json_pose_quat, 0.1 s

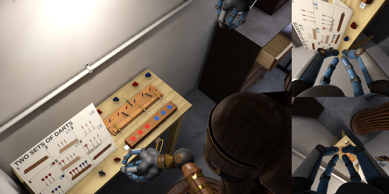R 465 -358 549, 0 0 -100, 0 100 0, 22, tips 0 -21 179, 20 0 179, 0 20 179, -20 0 179. L 395 290 173, 62 48 -62, 0 -79 -62, 22, tips 0 21 179, 20 0 178, 0 -21 179, -20 0 178. Base. Camera 46 576 1431, 37 -40 -84, -70 -71 3
{"right": {"position": [0.465, -0.358, 0.549], "rotation": [0.001, 0.000, -1.000, -0.001], "gripper": 0.022, "thumb": [0.000, -0.021, 0.179], "index": [0.020, 0.000, 0.179], "middle": [0.000, 0.020, 0.179], "ring": [-0.020, 0.000, 0.179]}, "left": {"position": [0.395, 0.290, 0.173], "rotation": [0.308, -0.894, 0.109, -0.308], "gripper": 0.022, "thumb": [0.000, 0.021, 0.179], "index": [0.020, 0.000, 0.178], "middle": [0.000, -0.021, 0.179], "ring": [-0.020, 0.000, 0.178]}, "base": [0.000, 0.000, 0.000]}

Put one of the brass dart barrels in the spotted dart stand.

{"right": {"gripper": 0.021, "thumb": [0.000, -0.020, 0.179], "middle": [0.000, 0.021, 0.179]}, "left": {"position": [0.403, 0.259, 0.164], "rotation": [0.216, -0.914, 0.080, -0.334], "index": [0.021, 0.000, 0.179], "middle": [0.000, -0.020, 0.179], "ring": [-0.021, 0.000, 0.179]}, "base": [0.000, 0.000, -0.001]}
